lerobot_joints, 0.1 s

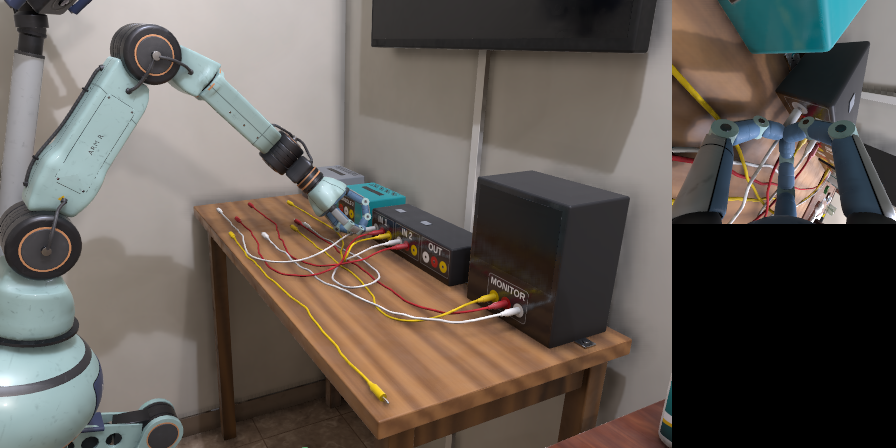R joints -10 15 105 -78 31 137, 625 -20 34, 62 -38 -68, 22 -75 62, 0, tips 0 -8 133, 5 4 130, -7 8 134. Torso joints 24. Base. Camera 45 -1046 436, 42 85 -31, 90 -44 1
{"j1.pos": -9.7, "j2.pos": 14.9, "j3.pos": 104.6, "j4.pos": -78.3, "j5.pos": 31.2, "j6.pos": 137.1, "grip.pos": 0, "thumb_x.pos": 0.0, "thumb_y.pos": -7.6, "thumb_z.pos": 132.6, "index_x.pos": 4.9, "index_y.pos": 3.9, "index_z.pos": 130.1, "middle_x.pos": -6.9, "middle_y.pos": 7.8, "middle_z.pos": 134.0, "t1.pos": 24.2, "forward.pos": 0.0, "left.pos": 0.0, "turn_left.pos": 0.0}

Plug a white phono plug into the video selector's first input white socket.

{"j1.pos": -9.3, "j2.pos": 16.1, "j3.pos": 102.7, "j4.pos": -77.5, "j5.pos": 30.9, "j6.pos": 135.9, "grip.pos": 14, "thumb_x.pos": 0.0, "thumb_y.pos": 13.3, "thumb_z.pos": 113.8, "index_x.pos": -16.7, "index_y.pos": -10.3, "index_z.pos": 106.3, "middle_x.pos": 18.3, "middle_y.pos": -10.4, "middle_z.pos": 103.0, "t1.pos": 24.1, "forward.pos": 0.2, "left.pos": 0.0, "turn_left.pos": 0.0}
